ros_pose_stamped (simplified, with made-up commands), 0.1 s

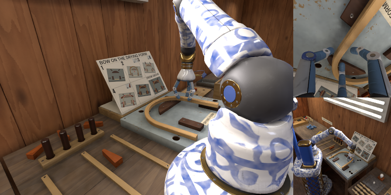R -36 -531 91, 6 7 -100, 69 72 10, 50, tips 0 -33 147, 28 16 147, -29 16 146. Base. Camera 283 223 414, -13 -92 -37, -98 17 -6
pose: {position: {x: -0.0361, y: -0.5305, z: 0.0906}, orientation: {x: 0.373, y: 0.927, z: 0.046, w: 0.016}}
gripper: {position: 0.0495}
thumb: {thumb_x: 0.0000, thumb_y: -0.0326, thumb_z: 0.1465}
index: {index_x: 0.0284, index_y: 0.0162, index_z: 0.1467}
middle: {middle_x: -0.0286, middle_y: 0.0164, middle_z: 0.1464}
base: {forward: 0.0000, left: 0.0000, turn_left: 0.000}

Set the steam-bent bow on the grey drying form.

pose: {position: {x: -0.0360, y: -0.5298, z: 0.0814}, orientation: {x: 0.373, y: 0.927, z: 0.046, w: 0.016}}
gripper: {position: 0.0494}
thumb: {thumb_x: 0.0000, thumb_y: -0.0318, thumb_z: 0.1465}
index: {index_x: 0.0286, index_y: 0.0161, index_z: 0.1467}
middle: {middle_x: -0.0287, middle_y: 0.0163, middle_z: 0.1463}
base: {forward: 0.0000, left: 0.0000, turn_left: 0.001}
